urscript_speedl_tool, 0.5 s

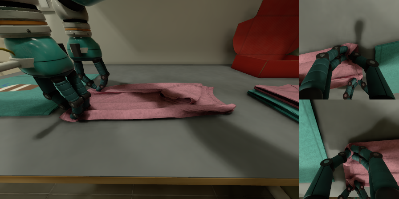R -189 142 320, 0 100 0, 100 0 3, 0, tips 0 -3 145, 12 12 146, -12 13 146. L -179 142 188, 0 100 9, -97 -2 25, 0, tips 0 4 145, 12 -11 146, -12 -9 147. Base. Head 0 31. Camera 162, 0 52 85, 100 0 0

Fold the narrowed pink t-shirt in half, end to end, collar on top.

speedl(in_tool([0.002, 0.009, -0.041, 0.01, 0.00, -0.02]), a=5) # right
rq_move(255) # right
set_thumb([0.000, 0.000, 0.000]) # right
set_index([0.000, 0.000, 0.000]) # right
set_middle([0.000, 0.000, 0.000]) # right
speedl(in_tool([-0.005, -0.006, -0.039, -0.02, 0.01, 0.00]), a=5) # left
rq_move(255) # left
set_thumb([0.000, 0.000, 0.000]) # left
set_index([0.000, 0.000, 0.000]) # left
set_middle([0.000, 0.000, 0.000]) # left
set_base([0.000, 0.000, 0.000])
set_head([0.00, 0.00])
